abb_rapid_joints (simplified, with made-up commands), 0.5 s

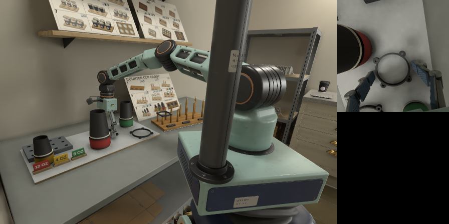R joints -22 77 45 51 -43 66 -73, 528 444 28, -6 6 -100, 77 64 -1, 104. Torso joints 392. Camera -369 276 445, 93 -16 -33, -16 -99 4
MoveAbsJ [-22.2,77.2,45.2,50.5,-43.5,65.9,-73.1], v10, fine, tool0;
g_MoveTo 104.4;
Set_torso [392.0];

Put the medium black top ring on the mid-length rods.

MoveAbsJ [-22.2,77.1,45.1,50.6,-43.5,66.0,-73.1], v10, fine, tool0;
g_MoveTo 80.2;
